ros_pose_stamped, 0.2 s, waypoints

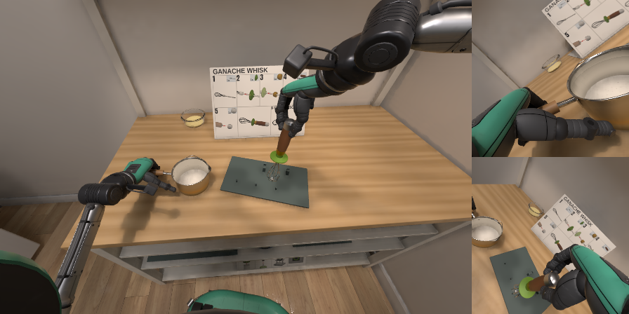R 460 -55 278, -3 2 -100, 88 47 -2, 17, tips 15 29 124, 23 61 125, 6 62 125, -10 43 56, -22 42 51. L 448 350 35, 34 0 -94, -93 -12 -34, 20, tips 92 5 97, 19 -29 87, 6 -32 73, -8 -27 70, -18 -28 73. Base. Head 9 41. Camera 119 13 521, 69 11 -72, 15 -99 -1
right_pose: {position: {x: 0.4604, y: -0.0549, z: 0.2780}, orientation: {x: -0.513, y: -0.858, z: 0.000, w: 0.020}}
right_gripper: {position: 0.0172}
right_thumb: {thumb_x: 0.0148, thumb_y: 0.0293, thumb_z: 0.1242}
right_index: {index_x: 0.0229, index_y: 0.0612, index_z: 0.1251}
right_middle: {middle_x: 0.0057, middle_y: 0.0618, middle_z: 0.1247}
right_ring: {ring_x: -0.0100, ring_y: 0.0428, ring_z: 0.0556}
right_little: {little_x: -0.0220, little_y: 0.0421, little_z: 0.0505}
left_pose: {position: {x: 0.4476, y: 0.3505, z: 0.0351}, orientation: {x: -0.738, y: 0.653, z: -0.129, w: 0.114}}
left_gripper: {position: 0.0203}
left_thumb: {thumb_x: 0.0918, thumb_y: 0.0045, thumb_z: 0.0968}
left_index: {index_x: 0.0186, index_y: -0.0294, index_z: 0.0872}
left_middle: {middle_x: 0.0056, middle_y: -0.0321, middle_z: 0.0735}
left_ring: {ring_x: -0.0082, ring_y: -0.0274, ring_z: 0.0701}
left_little: {little_x: -0.0179, little_y: -0.0275, little_z: 0.0734}
base: {forward: 0.0000, left: 0.0000, turn_left: 0.000}
head: {pan: 0.151, tilt: 0.720}

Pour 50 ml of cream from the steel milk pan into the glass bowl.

right_pose: {position: {x: 0.4599, y: -0.0548, z: 0.2793}, orientation: {x: -0.516, y: -0.856, z: -0.002, w: 0.021}}
right_gripper: {position: 0.0024}
right_thumb: {thumb_x: 0.0172, thumb_y: 0.0498, thumb_z: 0.1168}
right_index: {index_x: 0.0213, index_y: 0.0490, index_z: 0.1208}
right_middle: {middle_x: 0.0055, middle_y: 0.0523, middle_z: 0.1201}
right_ring: {ring_x: -0.0106, ring_y: 0.0420, ring_z: 0.0563}
right_little: {little_x: -0.0215, little_y: 0.0417, little_z: 0.0508}
left_pose: {position: {x: 0.4589, y: 0.3515, z: 0.0681}, orientation: {x: -0.738, y: 0.652, z: -0.133, w: 0.116}}
left_gripper: {position: 0.0204}
left_thumb: {thumb_x: 0.0924, thumb_y: 0.0047, thumb_z: 0.0973}
left_index: {index_x: 0.0187, index_y: -0.0306, index_z: 0.0824}
left_middle: {middle_x: 0.0056, middle_y: -0.0336, middle_z: 0.0689}
left_ring: {ring_x: -0.0095, ring_y: -0.0306, ring_z: 0.0649}
left_little: {little_x: -0.0149, little_y: -0.0279, little_z: 0.0656}
base: {forward: 0.0004, left: -0.0006, turn_left: 0.000}
head: {pan: 0.142, tilt: 0.721}
